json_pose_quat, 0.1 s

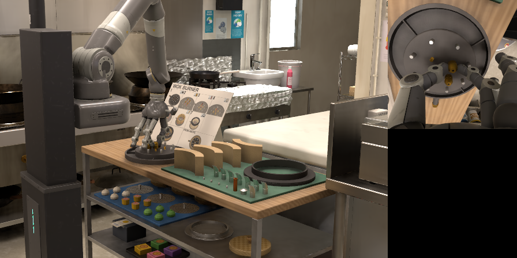R 455 257 76, -6 -1 -100, -97 -26 6, 15, tips 0 -19 175, 30 94 176, 0 19 177, -30 98 175. Camera -743 -1751 632, 56 80 -21, 82 -57 1
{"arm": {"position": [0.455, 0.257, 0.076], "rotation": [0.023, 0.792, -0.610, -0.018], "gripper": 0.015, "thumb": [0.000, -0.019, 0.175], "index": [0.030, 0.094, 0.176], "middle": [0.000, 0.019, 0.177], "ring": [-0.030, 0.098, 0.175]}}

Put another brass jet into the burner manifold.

{"arm": {"position": [0.455, 0.257, 0.070], "rotation": [0.022, 0.792, -0.610, -0.017], "gripper": 0.000, "thumb": [0.000, -0.005, 0.170], "middle": [0.000, -0.002, 0.169]}}
